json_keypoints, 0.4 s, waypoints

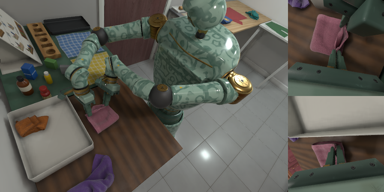R 573 -116 35, 3 40 -92, 7 -92 -40, 7. L 476 -122 42, 36 31 -88, 13 -95 -29, 4. Base. Camera 714 263 716, -51 -37 -78, -76 61 21
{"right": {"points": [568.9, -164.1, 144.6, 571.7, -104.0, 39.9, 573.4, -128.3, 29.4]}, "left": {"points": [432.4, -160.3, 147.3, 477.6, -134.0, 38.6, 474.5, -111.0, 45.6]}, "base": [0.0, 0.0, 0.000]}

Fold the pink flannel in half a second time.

{"right": {"points": [568.7, -167.7, 146.7, 570.9, -98.8, 45.8, 573.9, -140.5, 27.7]}, "left": {"points": [433.1, -160.2, 151.1, 480.1, -148.3, 38.9, 474.4, -103.9, 50.8]}, "base": [0.5, -0.8, -0.001]}
